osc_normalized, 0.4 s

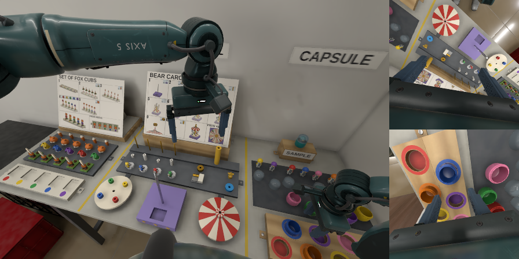R 246 -410 80, -1 -1 -100, 91 -41 0, 57. L 409 -77 361, 0 0 -100, 0 100 0, 110. Base. Head -10 40. Camera 113 -15 628, 75 -13 -64, -17 -98 0

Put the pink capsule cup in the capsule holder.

[0.461, -0.152, -0.078, 0.000, 0.000, 0.000, -0.04, 0.000, 0.000, 0.000, 0.000, 0.000, 0.000, -1.00, 0.000, 0.000, 0.000, 0.000, 0.000]
